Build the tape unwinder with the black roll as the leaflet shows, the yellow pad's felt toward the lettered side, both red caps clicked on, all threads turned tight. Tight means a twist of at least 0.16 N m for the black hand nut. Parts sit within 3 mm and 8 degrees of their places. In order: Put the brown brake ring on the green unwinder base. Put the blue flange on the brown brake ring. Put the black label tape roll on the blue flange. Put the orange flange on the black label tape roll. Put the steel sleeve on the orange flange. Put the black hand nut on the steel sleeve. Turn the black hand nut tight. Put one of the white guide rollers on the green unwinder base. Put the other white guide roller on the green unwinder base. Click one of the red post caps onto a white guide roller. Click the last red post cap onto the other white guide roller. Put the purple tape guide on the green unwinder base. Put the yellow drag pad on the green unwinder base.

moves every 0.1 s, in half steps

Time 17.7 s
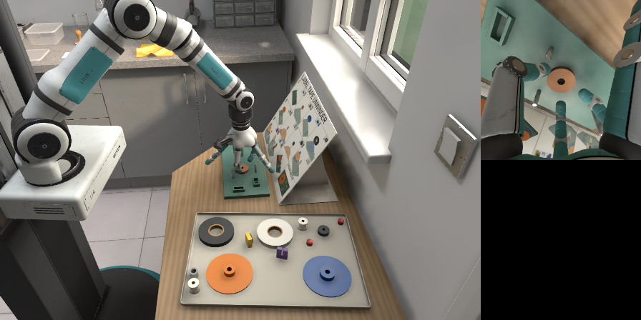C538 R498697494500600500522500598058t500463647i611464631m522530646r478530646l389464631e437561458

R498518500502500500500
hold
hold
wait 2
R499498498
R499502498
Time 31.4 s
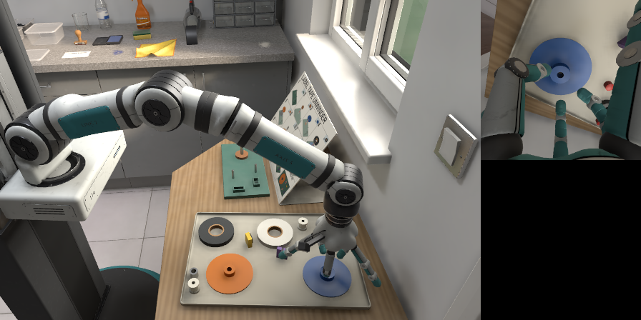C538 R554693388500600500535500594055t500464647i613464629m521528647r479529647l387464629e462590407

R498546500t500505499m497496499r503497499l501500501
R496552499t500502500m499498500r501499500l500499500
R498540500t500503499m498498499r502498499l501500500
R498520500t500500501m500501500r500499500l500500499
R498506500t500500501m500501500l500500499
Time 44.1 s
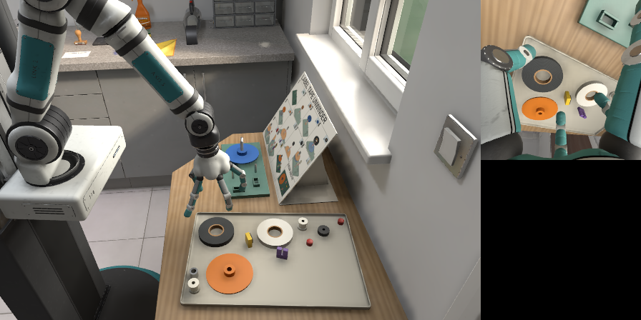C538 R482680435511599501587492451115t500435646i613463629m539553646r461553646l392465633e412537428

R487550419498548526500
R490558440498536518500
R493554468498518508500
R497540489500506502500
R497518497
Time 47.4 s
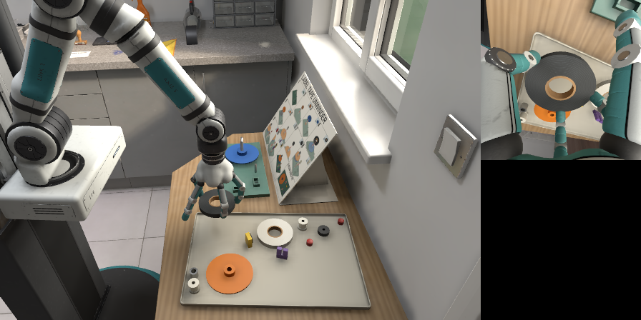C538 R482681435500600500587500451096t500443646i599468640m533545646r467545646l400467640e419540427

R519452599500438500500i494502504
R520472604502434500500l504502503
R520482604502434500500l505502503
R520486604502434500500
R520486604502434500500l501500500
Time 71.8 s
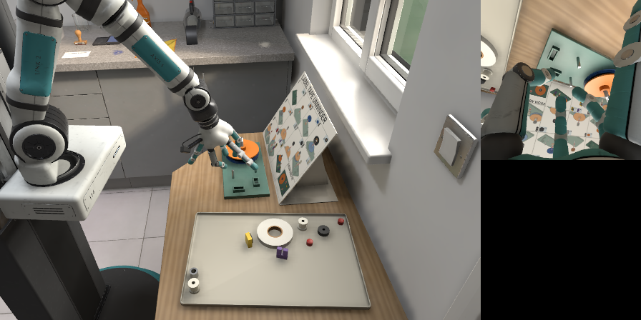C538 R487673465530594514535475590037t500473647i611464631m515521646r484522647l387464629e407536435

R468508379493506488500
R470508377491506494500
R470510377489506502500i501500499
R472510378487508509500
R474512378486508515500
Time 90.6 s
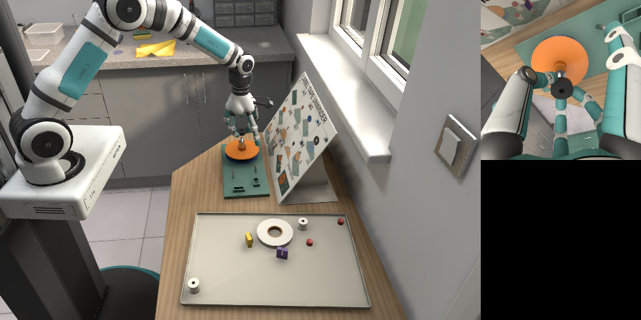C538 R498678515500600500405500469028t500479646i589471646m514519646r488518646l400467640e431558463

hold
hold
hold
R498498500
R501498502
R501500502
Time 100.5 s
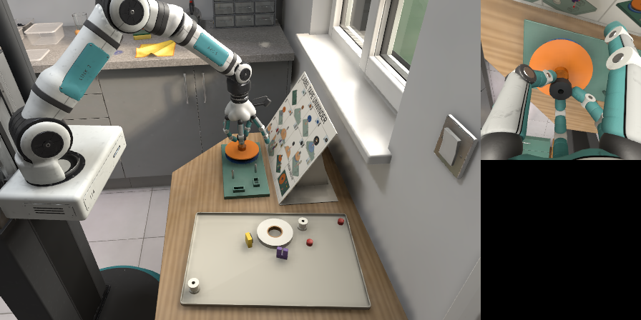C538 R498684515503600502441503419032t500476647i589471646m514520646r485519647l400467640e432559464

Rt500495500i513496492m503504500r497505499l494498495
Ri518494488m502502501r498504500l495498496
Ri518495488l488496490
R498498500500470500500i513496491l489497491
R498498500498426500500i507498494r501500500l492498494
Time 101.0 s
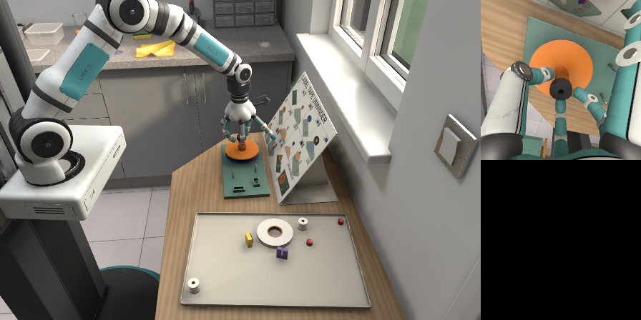C538 R498684515503600502455503411042t500471647i611464631m517523647r482524646l393465634e432560464

R499498498497402497500i503499497
R499496498497396497500i502499498l496499497
R498496500499394498500l496499496
R498498500498394500500l497499497
R499498498496394499500
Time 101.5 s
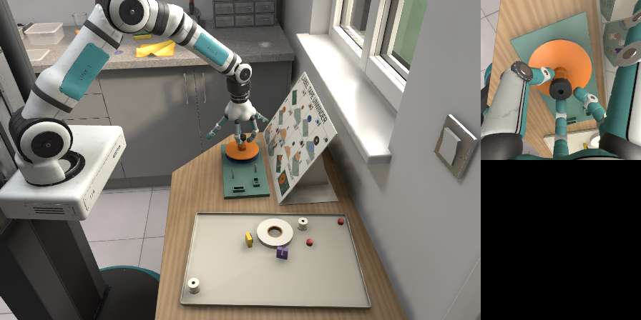C538 R498684515503600502547500412041t500471647i613463629m517523647r483524646l390464632e432559464

R499498498497394497500l497498497
R498498500499394498500
R498498500498394500500l497499497
R499498498496396499500l499500499
R499496498497396497500
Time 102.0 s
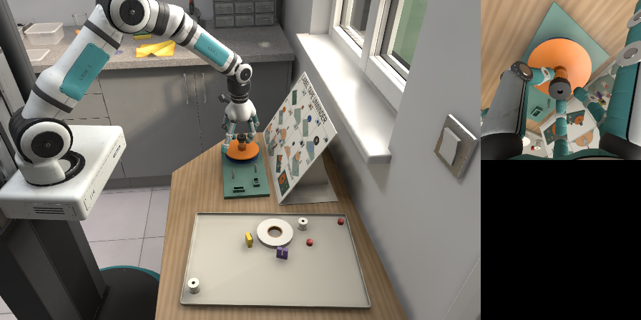C538 R498684515503600502599497489041t500471647i613463629m517523647r483524646l388464630e432560464

R498496500497394497500l499500499
R498496500497394497500
R499498498496394499500
R499498498498394500500
R499498498499394498500
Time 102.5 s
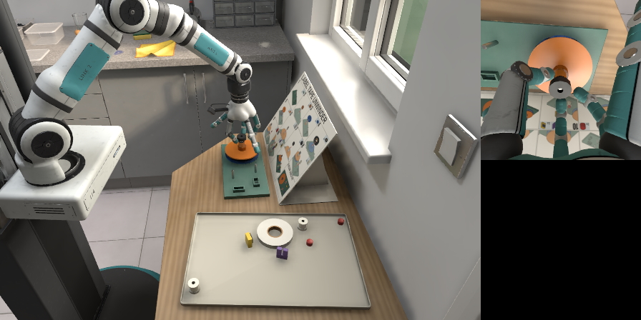C538 R498683515503600502564497577041t500471647i613463629m517523647r483524646l389464631e432560464

R498498500497396497500
R498498500497396497500
R498498500496394499500
R500496498496394499500
R500496498497394497500
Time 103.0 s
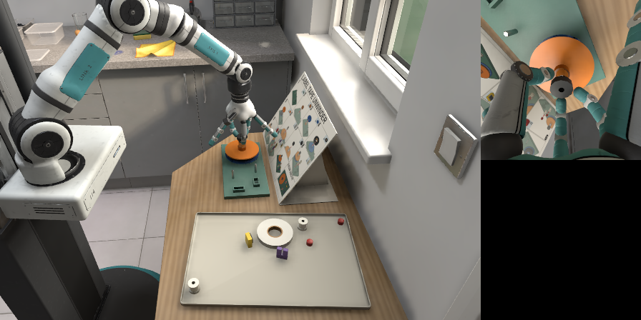C538 R499683515503600502473499596041t500471647i613463629m517523647r483524646l389464631e432560464

R499498498499394498500
R498498500499396498500
R498498500497396497500
R498496500497394497500
R499496498496394499500
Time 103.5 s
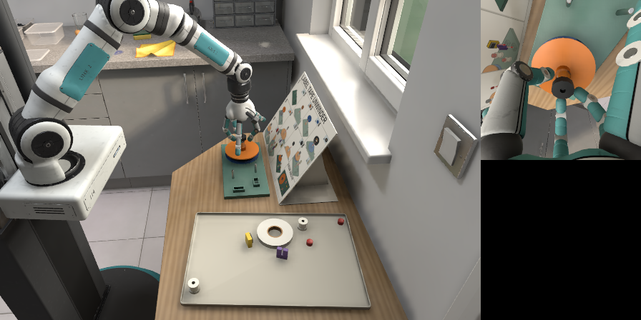C538 R499683516503600502405502532041t500471647i613463629m517523647r483524646l389464631e432560464

R499496498497394497500
R499498498499394498500
R498498500498412500500
R499498498498452500500
hold
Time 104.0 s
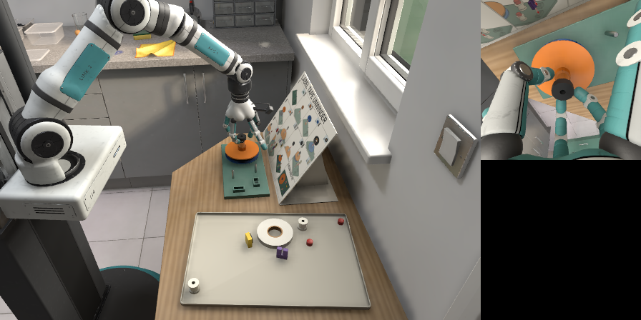C538 R499683516503600502407503463041t500471647i613463629m517523647r483524646l389464631e432560464

R499496498500498498500
hold
hold
Rt500503500m498497500r501498500
Rt500505500m497496500r502496500
Rt500505500m497496500
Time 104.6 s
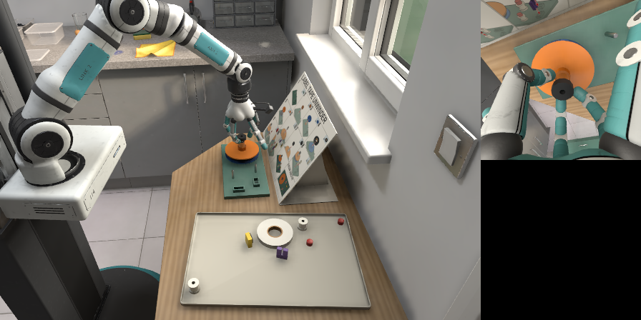C538 R499683516503600502407504463038t500474647i613463629m516522647r484522646l389464631e432560464

Rt500505500m500500499r502496500
R498498500t500505500m500500499r500501500
Rt500505500r500501500
Rt500505500
Rt500501500r501499500
Rt500505497i498501501m496494498r504495498l500500499
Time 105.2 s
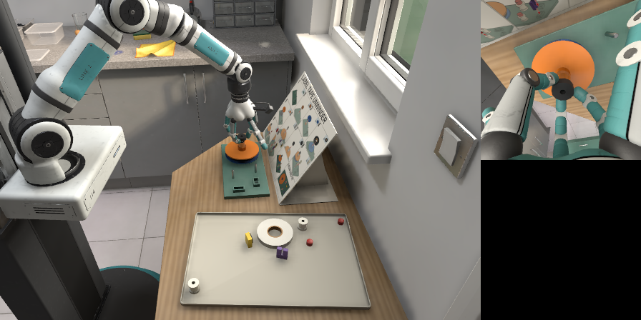C538 R499683516504600502407504463033t500481647i613463629m516522647r485522647l389464631e432560464

Rt500510493i495502504m493490495r506491495l503501503
R499498498502516500500t500513492i493503506m492489494r507489494l506502505
R499498498501556502500i494502505l506502505
R499496498503590503500t500510495i496501503m493492495r505493496l506502505
R498496500504604501500i498500502m494493496r505493497l506502505
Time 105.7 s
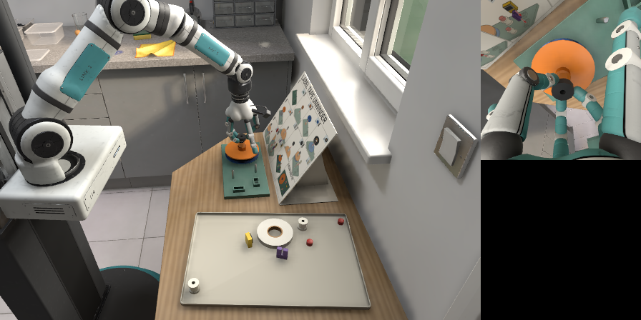C538 R499683515503600502400503498029t500482646i601467639m516520646r486520646l396466637e432560464

R498496500504606501500t500511494m492492495r505492496
R498496500504606501500t500513493m491491494r506490495
R498496501503606503500i499501500
R498496501503606503500i498501502
R498496501504606501500i496501502r505491496
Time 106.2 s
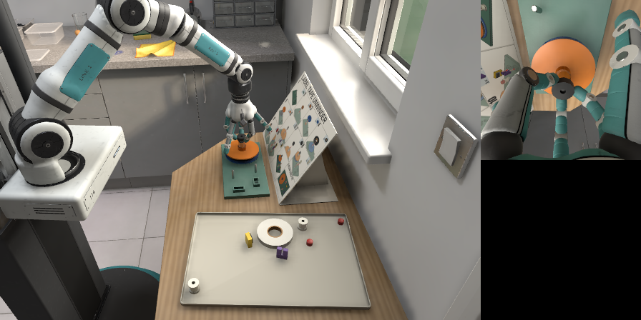C538 R499683515503600502435500576029t500481646i599468640m517519646r487520646l400468640e432560464

R497496503504606501500i495502503m490492495r504491496
R497496503504606501500i497501502
R499496504504606501500i497501502
R501496504504604501500
R501496504504584501500i499500500m491493495
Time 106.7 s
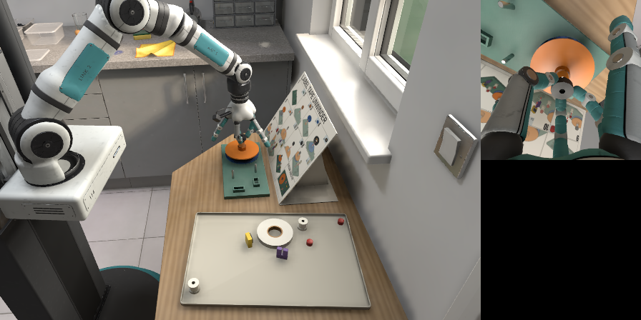C538 R498683515503600501526498597029t500480646i595469643m516519646r486519646l400468640e432560464

R501496504504558499500
R503496505504540499500
R503496505504536499500i498501501r506493496
R503496505502536499500
R503496505502534499500
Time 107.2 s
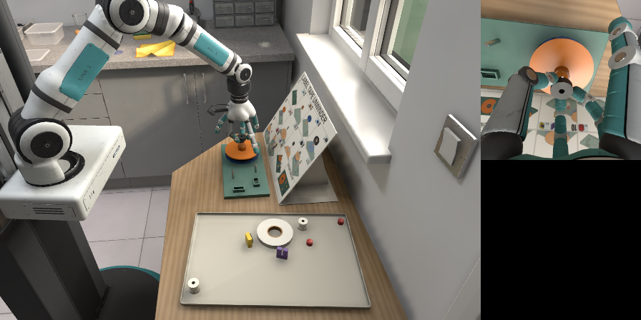C538 R498683515502600501571498571028t500480646i593470644m514519646r486518646l400468640e432560464

R503496505504550499500i497501501m493493496
R503496505504578499500
R505496505504598499500
R505496503504604499500
R505496503504606499500i499500500m495493496
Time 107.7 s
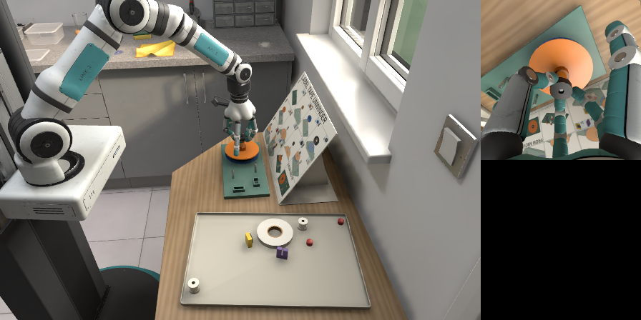C538 R498684515502600501600498507028t500480646i590471645m513519646r485518646l400468640e432560464

R505498503504606499500
R506498501504606499500
R504496501504606499500m496492496r508493495
R504496501504606499500
R504498499504606499500
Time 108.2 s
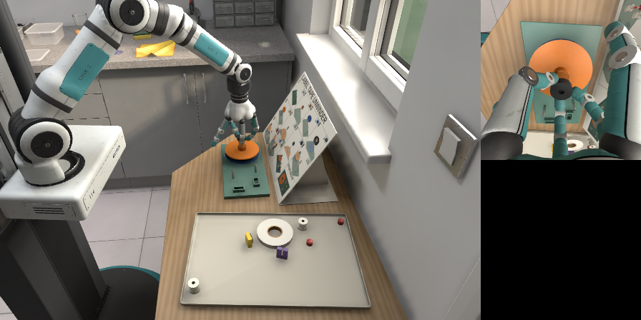C538 R498684516502600501561500421029t500480646i589471645m513519646r485519646l400468640e432560464

R504498499504606499500
R504496499504606501500m497491496
R504496499504604501500
R502498499502604500500
R502498499502604500500
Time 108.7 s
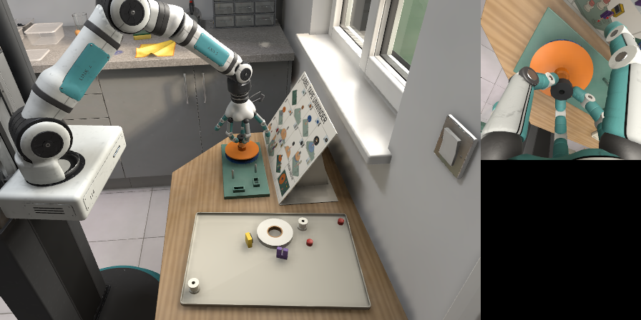C538 R498684516502600502479502402029t500481646i589471645m514520646r485519646l400468640e432560464

R502498499502572499500
R501498496502530499500m495490495
hold
hold
R499498498500500500500
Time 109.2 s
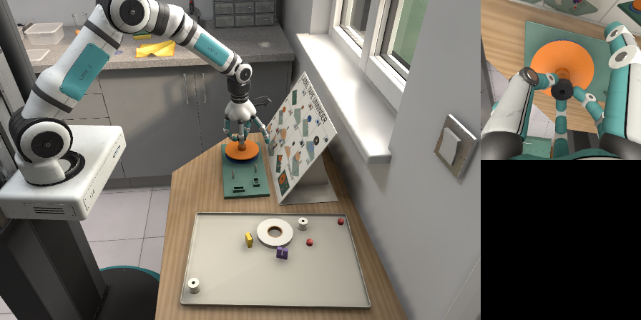C538 R498684516503600502441503419029t500481646i589471645m515520646r486520646l400468640e432560464

hold
hold
hold
R499498498500500500500
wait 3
Rt500510495m495492496r505492496
Rt500504498m498497498r502497498
Rt500499500m500501500r500501500
hold
Rm501501500r500501500
Rt500500499r499501500
Rt500497500i502500499m502502500r498502500l499500499
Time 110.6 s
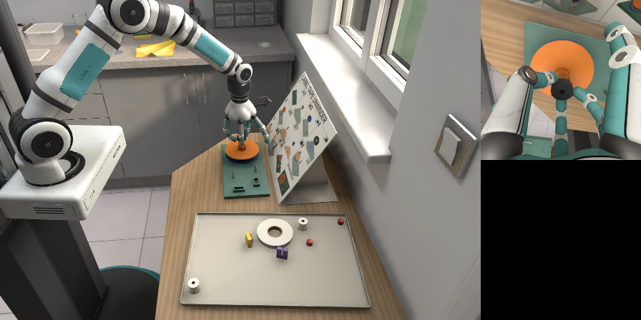C538 R498684516502600502440503420033t500479646i589471645m516521646r485522646l400468640e432560464

Rt500495500m503503500r497504500
Rm502502500r498503500
Rt500495500i510497495m500501500r499501500l494498495
R498496500500496500500i512496493r500499500l491497493
R498496500499464498500i516494490l490496492
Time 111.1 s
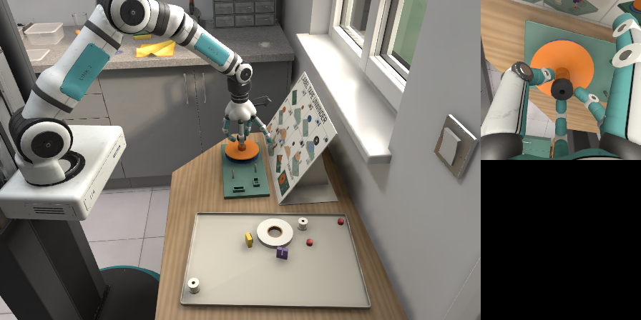C538 R498684516502600502443503418042t500472646i599468640m518524646r483524646l394466635e432560464

R500498498499428498500i511496492m499500500l492497494
R500498498499408498500i509497493
R500498498499400498500i507498494l498499498
R499496498497396497500
R499498498497394497500
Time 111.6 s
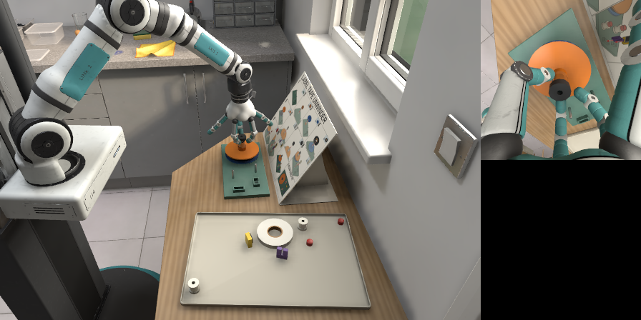C538 R499683516503600502527501404041t500472646i612464630m517524646r483523646l388463630e432560464

R499498498496394499500
R499498498496394499500l499500499
R499498498498394500500
R499498498499394498500
R499498498497396497500
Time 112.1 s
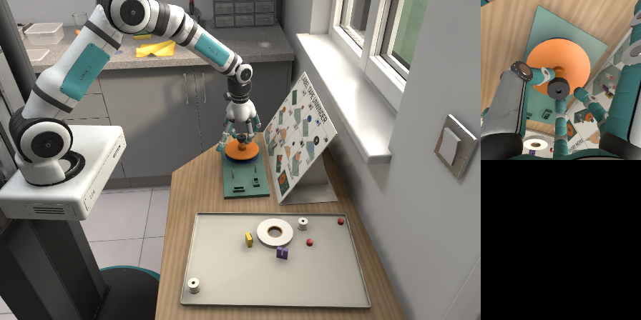C538 R499684515503600502595498469041t500472646i612464629m517524646r483523646l389464631e432560464

R498496500497396497500
R498496500496394499500
R499498498496394499500
R499498498496394499500
R496498499499394498500
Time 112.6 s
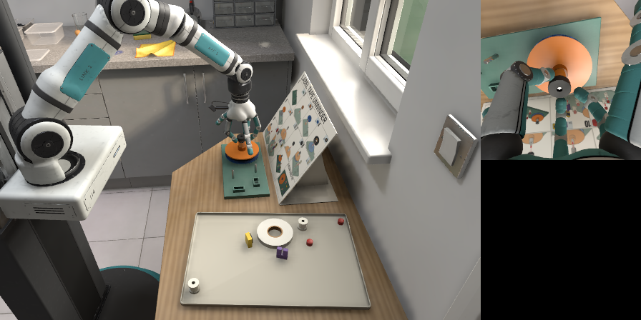C538 R499684516503600502579497561041t500472646i612464629m517524646r483523646l389464631e432560464

R496498499499394498500
R499498498497396497500
R499498498497396497500
R498498500496394499500
R498496500496394499500
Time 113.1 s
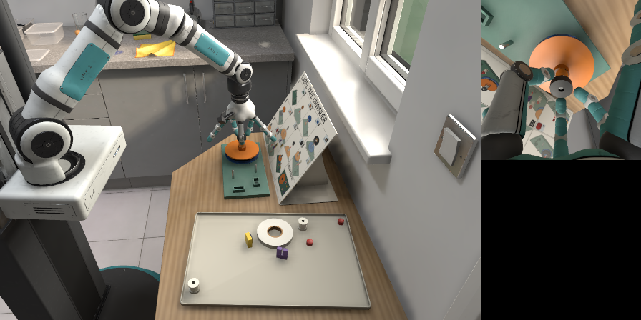C538 R499684516503600502494498600041t500472646i612464629m517524646r483523646l389464631e432560464

R499496498497394497500
R499496498499394498500
R499498498497396497500
R499498498497396497500
R496498499496394499500
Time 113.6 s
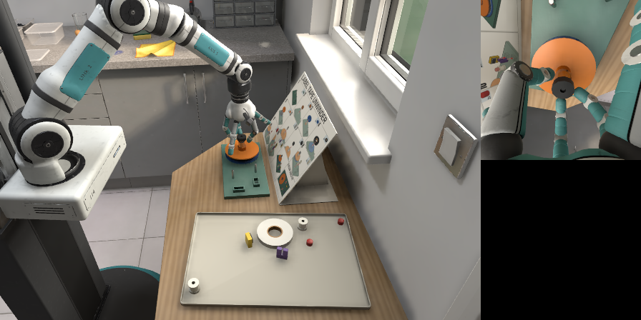C538 R499684516503600502414502552041t500472646i612464629m517524646r483523646l389464631e432560464

R498498500496394499500
R498498500499394498500
R499498498499394498500
R499496498499408498500
R499498498498446500500
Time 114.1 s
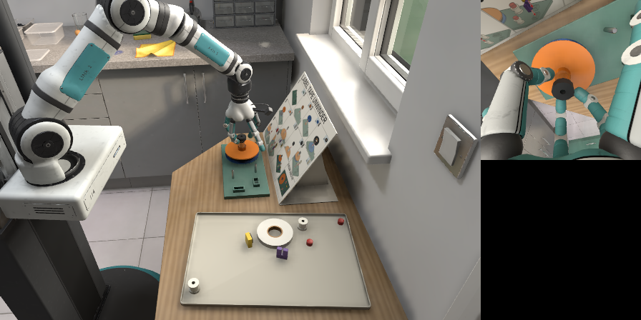C538 R499683516503600502406504465041t500472646i612464629m517524646r483523646l389464631e432560464

hold
hold
hold
Rt500501500m499499500r501499500
Rt500504500m497497500r502497500
hold
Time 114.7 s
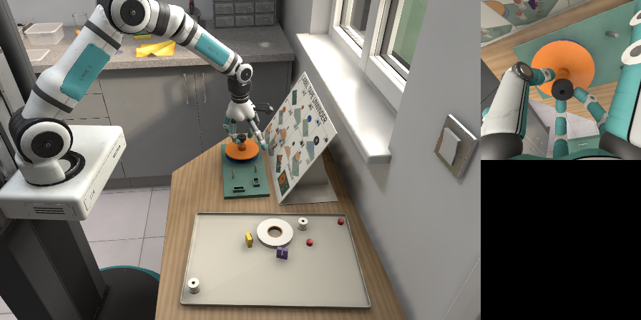C538 R499684516503600502407503463037t500474646i612464629m516522646r484522646l389464631e432560464

Rt500504500m498496500r502497500
Rt500504500m501500500r502496500
Rt500504500m501500500r500501500
Rt500504501r500501500
Rt500504501
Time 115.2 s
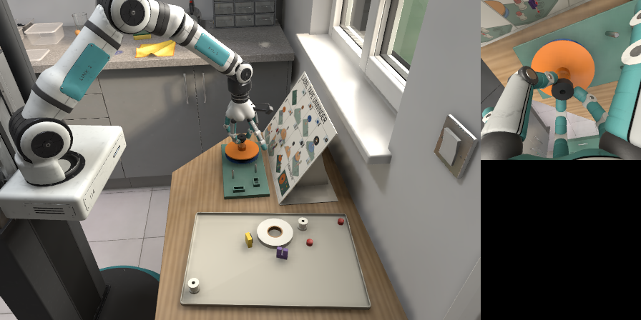C538 R499684516503600502407503463033t500480647i612464629m516522647r485522647l389464631e432560464

Rt500505500
Rt500502499m498498499r501498499
Rt500507496i497501503m495494497r504494497l501500500
Rt500511493i495502504m492490495r507490495l503501503
R497498497500512500500t500513492i494502505m492489494r508489494l506502505
R499496498502552500500t500513492i494502505l506502505
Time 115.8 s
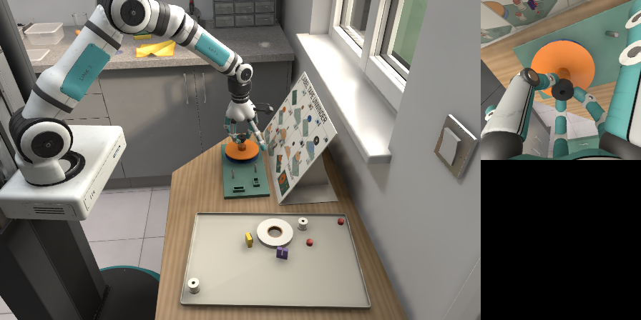C538 R499684516503600502406503466029t500482646i608465633m515521646r486520646l393465634e432560464

R498496500504588501500i494502505l506502504
R498496500504604501500i494502504r507491495l505502504
R498496500504606501500t500513493i494502504l504501503
R498496500504606501500i493502504m491491495r506491496l505502503
R496496499504606501500i493502504r505491496l502501501
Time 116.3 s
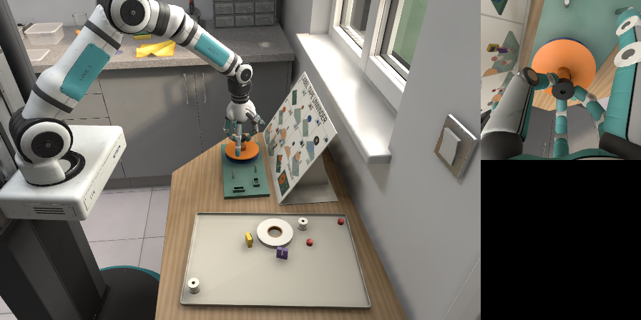C538 R499684515503600502415502552029t500481646i599468639m517519646r487520646l400468640e432560464

R498496501503606503500i493502504m490492495
R497496503503604503500i495502503l503501502
R497496503504604501500i495502503l505501503
R497496503504604501500
R499496504504586501500
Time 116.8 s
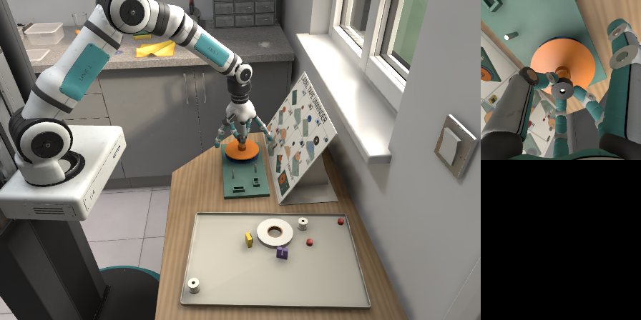C538 R499684515503600501494499600028t500480646i591471644m516519646r487519646l405469643e432560464

R501496504502558500500
R501496504502542500500
R501496506504536499500
R501496506504534499500
R501496504502534499500
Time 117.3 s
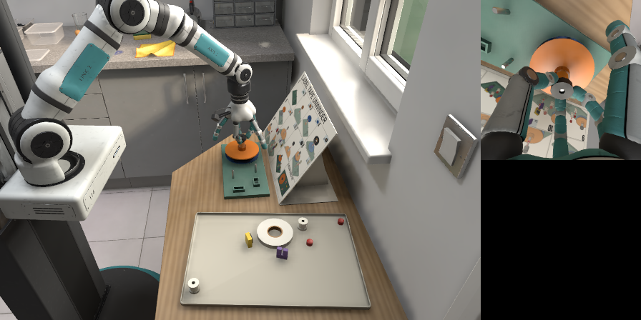C538 R498684515503600501536498593028t500480647i590471645m515518646r486518646l406469643e432560464

R501496504502536499500
R501496504502536499500
R503496505504534499500
R503496505504534499500
R503496505502536499500
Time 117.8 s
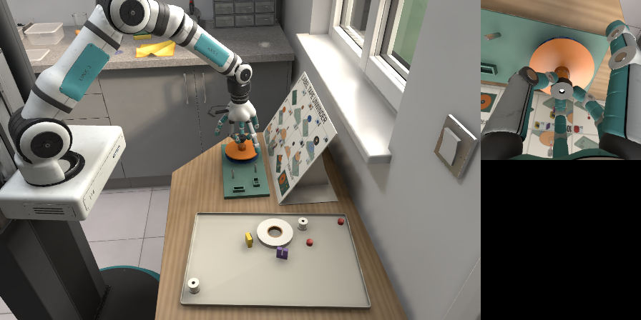C538 R498684515502600501565497576028t500480647i590471645m515519646r486518646l406469643e432560464

R503496505502536499500
R503496505504546499500
R503496505504572499500
R503496505504594499500t501516492i499500501m493493496r507494496
R505496505504604499500
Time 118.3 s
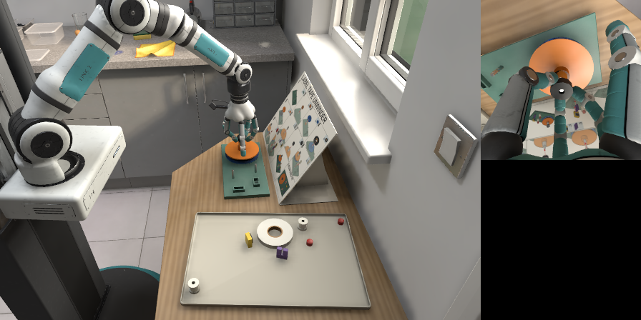C538 R498684515502600501596498529028t500480647i590471645m514519646r485518646l406469643e432560464

R505496503504606499500
R505496503504606499500
R505496503504606499500
R506496501504606499500
R506496501504606499500m495492495
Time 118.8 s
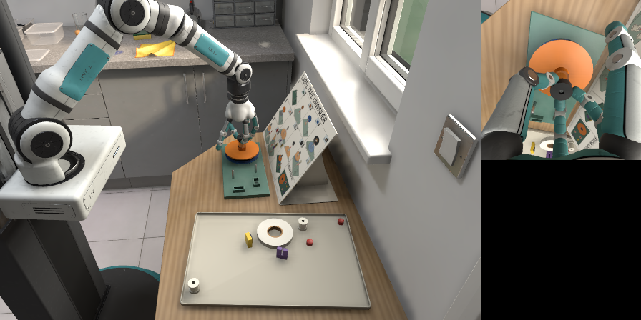C538 R498684515502600501578499437029t500480646i589471645m513520646r485519646l406469643e432560464

R504496499504606499500
R504496499504604499500
R504496499504604499500
R504496499502606500500
R504496499502606500500m495490495r509492495
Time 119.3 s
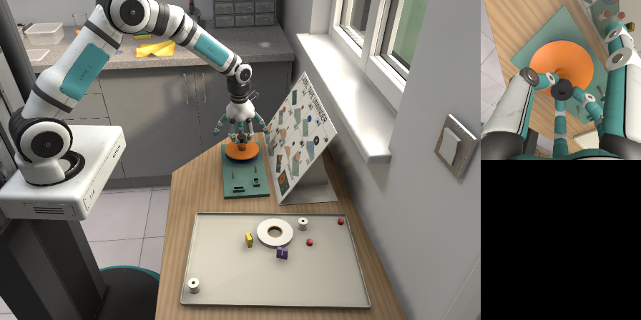C538 R498684516502600502493502400029t500481646i589471645m514520646r485519646l406469643e432560464

R503496497504606501500
R501496496504578499500
R501496496500538498500
hold
hold
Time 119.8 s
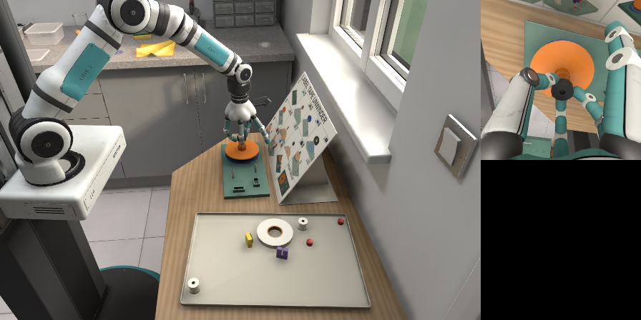C538 R498684516503600502441503420029t500481646i589471645m515520646r486520646l406469643e432560464

R499498498500500500500
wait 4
R499498498500500500500
hold
hold
Rm492491495r507491495
Rt500509495m495494497r504494497
Rt500502499m499498499r501499499
Rt500499500m501500500r500501500
Rm501501500r500501500
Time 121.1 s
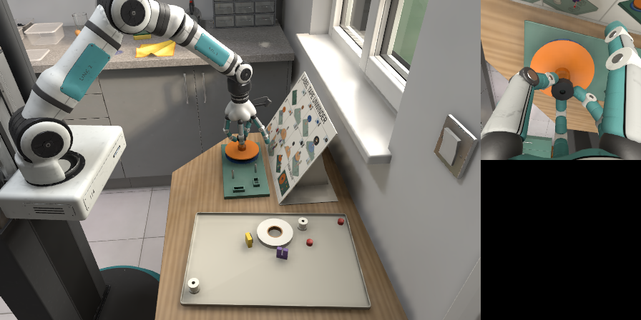C538 R498684516502600501440503420032t500480647i589471645m516520647r485521646l406469643e432560464

Rt500499500r500501500
Rm501501500r500501500
Rt500497500m502503500r498503500
Rt500492500i510497495m502504500r496505500l492498495
Ri516495490m501503500r497503500l489497493
Ri516495489m500501500l486496490
